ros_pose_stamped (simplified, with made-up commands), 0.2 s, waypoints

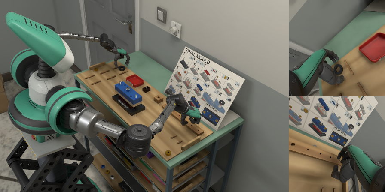R 584 -368 60, 0 0 -100, 97 -26 0, 11, tips 17 28 106, 17 65 107, 6 43 74, -10 40 66, -22 39 59. L 632 304 62, -1 0 -100, -100 8 1, 58, tips 15 -10 125, 24 -83 125, 6 -83 125, -10 -40 66, -21 -39 60. Base. Camera -306 -1141 1121, 49 63 -61, 79 -61 0
right_pose: {position: {x: 0.5842, y: -0.3684, z: 0.0600}, orientation: {x: -0.793, y: -0.609, z: 0.000, w: 0.001}}
right_gripper: {position: 0.0110}
right_thumb: {thumb_x: 0.0173, thumb_y: 0.0284, thumb_z: 0.1063}
right_index: {index_x: 0.0175, index_y: 0.0655, index_z: 0.1073}
right_middle: {middle_x: 0.0063, middle_y: 0.0435, middle_z: 0.0741}
right_ring: {ring_x: -0.0098, ring_y: 0.0403, ring_z: 0.0659}
right_little: {little_x: -0.0217, little_y: 0.0390, little_z: 0.0591}
left_pose: {position: {x: 0.6320, y: 0.3038, z: 0.0622}, orientation: {x: 0.677, y: -0.736, z: -0.002, w: 0.004}}
left_gripper: {position: 0.0581}
left_thumb: {thumb_x: 0.0150, thumb_y: -0.0099, thumb_z: 0.1246}
left_index: {index_x: 0.0236, index_y: -0.0831, index_z: 0.1254}
left_middle: {middle_x: 0.0060, middle_y: -0.0829, middle_z: 0.1253}
left_ring: {ring_x: -0.0098, ring_y: -0.0400, ring_z: 0.0658}
left_little: {little_x: -0.0215, little_y: -0.0388, little_z: 0.0597}
base: {forward: 0.0000, left: 0.0000, turn_left: 0.000}

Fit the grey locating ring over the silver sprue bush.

right_pose: {position: {x: 0.5845, y: -0.3685, z: 0.0603}, orientation: {x: -0.793, y: -0.609, z: -0.001, w: 0.001}}
right_gripper: {position: 0.0112}
right_thumb: {thumb_x: 0.0173, thumb_y: 0.0282, thumb_z: 0.1064}
right_index: {index_x: 0.0171, index_y: 0.0656, index_z: 0.1073}
right_middle: {middle_x: 0.0062, middle_y: 0.0435, middle_z: 0.0742}
right_ring: {ring_x: -0.0098, ring_y: 0.0404, ring_z: 0.0661}
right_little: {little_x: -0.0215, little_y: 0.0390, little_z: 0.0591}
left_pose: {position: {x: 0.6450, y: 0.3267, z: 0.0455}, orientation: {x: 0.674, y: -0.739, z: -0.003, w: 0.003}}
left_gripper: {position: 0.0579}
left_thumb: {thumb_x: 0.0151, thumb_y: -0.0108, thumb_z: 0.1246}
left_index: {index_x: 0.0236, index_y: -0.0827, index_z: 0.1253}
left_middle: {middle_x: 0.0059, middle_y: -0.0825, middle_z: 0.1252}
left_ring: {ring_x: -0.0099, ring_y: -0.0401, ring_z: 0.0658}
left_little: {little_x: -0.0211, little_y: -0.0393, little_z: 0.0594}
